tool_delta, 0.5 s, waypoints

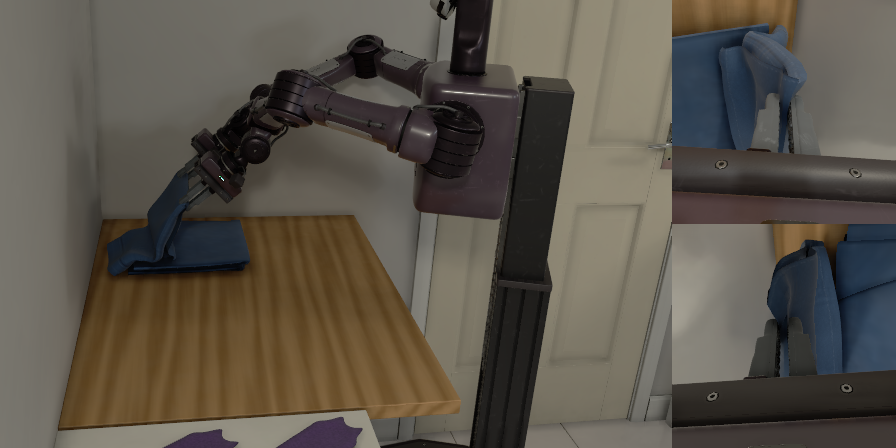R -348 641 1886, -74 66 -6, 65 75 13, 7. L -307 641 1691, -74 67 -6, -65 -74 -14, 7. Base. Camera 813, 2 37 93, 100 -6 0

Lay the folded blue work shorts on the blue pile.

R502513483500500500498 L498487484500500500498 B500500500
